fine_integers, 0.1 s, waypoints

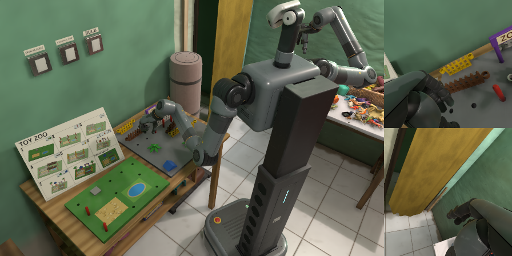R 360 -451 485, 0 -1 -100, 92 -39 0, 96, tips 17 -13 122, 29 106 123, 6 107 125, -18 107 121. L 477 415 110, 0 1 -100, -70 -71 -1, 26, tips 17 -26 123, 25 -68 124, 6 -68 125, -13 -40 67. Base. Camera -659 782 1107, 67 -38 -64, -47 -88 3
35961,-45106,48504,26116,17356,-69,9600,1689,-1271,12194,2906,10597,12349,560,10700,12461,-1797,10679,12108,47698,41500,11046,-28981,11855,129,2608,1662,-2567,12325,2547,-6828,12432,560,-6824,12482,-1309,-4001,6651,0,0,0

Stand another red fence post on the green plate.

35957,-45095,48533,26077,17506,-17,9600,1682,-1267,12195,2905,10593,12350,560,10697,12462,-1797,10676,12109,51607,38239,11138,-29213,11348,189,2578,1673,-2502,12325,2526,-6753,12428,560,-6828,12479,-1331,-4012,6580,37,0,2
